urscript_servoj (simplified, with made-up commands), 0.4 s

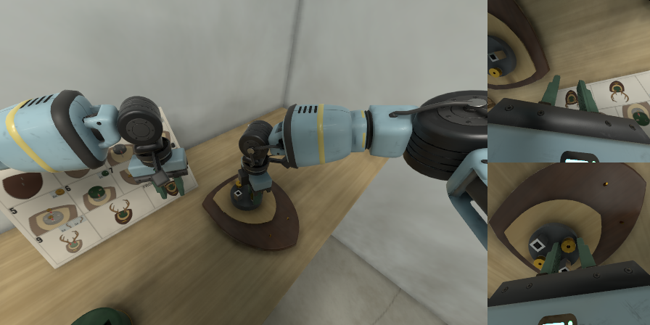R joints 122 12 -112 86 -78 71 141, 508 -32 929, 0 0 -100, -95 -32 0, 32. L joints 118 43 -94 110 95 -89 -100, 464 187 1003, 0 0 -100, -24 97 -1, 34. Torso joints 447. Base. Head 0 42. Camera 174 0 1368, 74 0 -67, 0 -100 0
right: servoj([2.1298, 0.2138, -1.9588, 1.4982, -1.3614, 1.2456, 2.4642])
right: rq_move(182)
left: servoj([2.0682, 0.7517, -1.6335, 1.9150, 1.6549, -1.5522, -1.7416])
left: rq_move(177)
set_torso([0.447])
set_base([0.000, 0.000, 0.0000])
set_head([-0.0009, 0.7326])

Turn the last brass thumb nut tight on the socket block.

right: servoj([2.1077, 0.2331, -1.9155, 1.5200, -1.4039, 1.2765, 1.5778])
left: servoj([2.0724, 0.7527, -1.6312, 1.9168, 1.6569, -1.5548, -1.7407])
set_torso([0.446])
